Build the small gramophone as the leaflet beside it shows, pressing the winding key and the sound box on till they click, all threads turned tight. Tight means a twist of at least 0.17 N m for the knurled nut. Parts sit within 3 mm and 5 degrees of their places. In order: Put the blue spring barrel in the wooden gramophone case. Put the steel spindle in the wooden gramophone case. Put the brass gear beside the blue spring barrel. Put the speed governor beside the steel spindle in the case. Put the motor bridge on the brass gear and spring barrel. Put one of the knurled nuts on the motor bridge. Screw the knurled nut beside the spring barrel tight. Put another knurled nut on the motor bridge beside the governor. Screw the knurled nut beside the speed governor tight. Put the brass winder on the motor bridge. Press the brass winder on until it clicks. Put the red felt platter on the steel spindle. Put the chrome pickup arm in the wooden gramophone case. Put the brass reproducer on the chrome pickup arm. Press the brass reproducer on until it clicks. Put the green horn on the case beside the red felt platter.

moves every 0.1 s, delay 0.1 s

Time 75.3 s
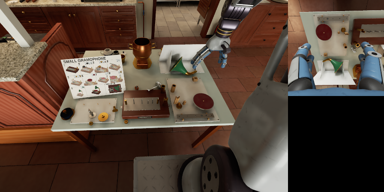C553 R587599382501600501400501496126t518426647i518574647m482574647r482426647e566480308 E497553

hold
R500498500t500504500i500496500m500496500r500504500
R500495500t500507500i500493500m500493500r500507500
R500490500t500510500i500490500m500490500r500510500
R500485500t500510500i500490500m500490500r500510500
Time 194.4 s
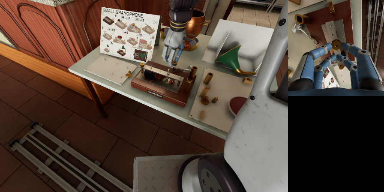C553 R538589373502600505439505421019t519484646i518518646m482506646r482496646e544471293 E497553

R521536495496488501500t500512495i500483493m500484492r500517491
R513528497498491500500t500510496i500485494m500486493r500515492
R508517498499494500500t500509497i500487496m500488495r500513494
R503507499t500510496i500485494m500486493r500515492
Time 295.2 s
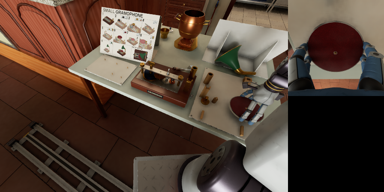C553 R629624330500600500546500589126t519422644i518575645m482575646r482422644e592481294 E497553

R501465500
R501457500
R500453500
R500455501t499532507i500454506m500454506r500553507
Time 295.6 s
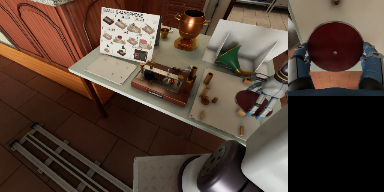C553 R629608330500600500546500589126t519422644i518575645m482575646r482422644e583474285 E497553

R500465500
R500479500
R500491500
hold
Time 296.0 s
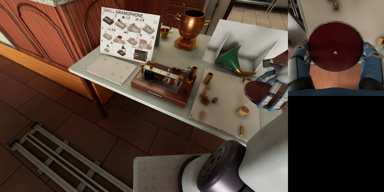C553 R629595330500600500546500589126t519422644i518575645m482575646r482422644e579470280 E497553

hold
R500499500
hold
B503505500
B509514500
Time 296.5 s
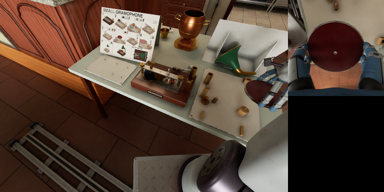C553 R629595330500600500546500589126t519422644i518575645m482575646r482422644e579470280 E497553

B515525500
Rt499533507i501454506m501455506r501553507 B520535500
B525543500
B528549500
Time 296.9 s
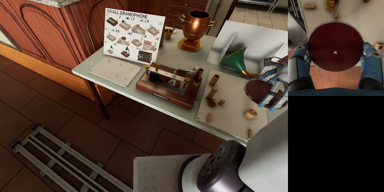C553 R629595330500600500546500589126t519422644i518575645m482575646r482422644e578470280 E497553

B531553500
B533555499
B532556499
B531555500
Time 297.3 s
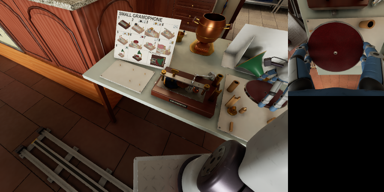C553 R629595330500600500546500589126t519422644i518575645m482575645r482422644e579470280 E497553

B530551500
Rt498533507i501454506m501455506r501554507 B527545500
B522538500
B517530500
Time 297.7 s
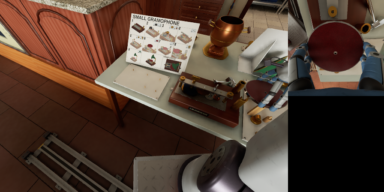C553 R629595330500600500546500589126t519422644i518575645m482575645r482422644e577470281 E497553

B512521500
B506510500
hold
hold
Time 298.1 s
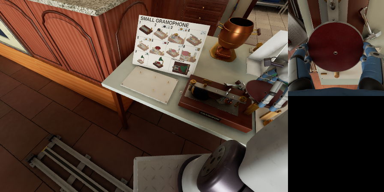C553 R629595330500600500546500589126t519422644i518575645m482575645r482422644e579470280 E498553

hold
hold
hold
E490497
E465490
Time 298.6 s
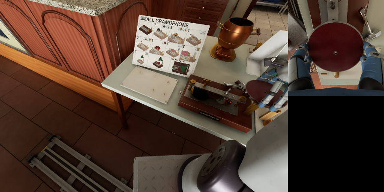C553 R629595330500600500546500589126t519422644i518575645m482575645r482422644e579470280 E497553

E431481
Ri501454506m501455506r501554506 E401474
E386470
E391471
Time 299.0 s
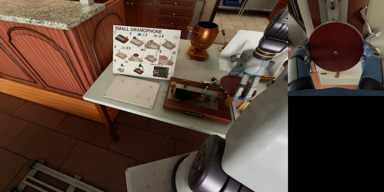C548 R595597361500600500518500598126t519422644i518576645m482576645r482422644e561472299 E480548

E414477
hold
hold
hold
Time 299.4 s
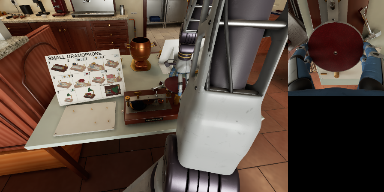C543 R544599384500600500483500599126t519422644i518576645m482576645r482423644e534474313 E460543

Ri501455506m501456506r501554506
hold
hold
hold
R495500499
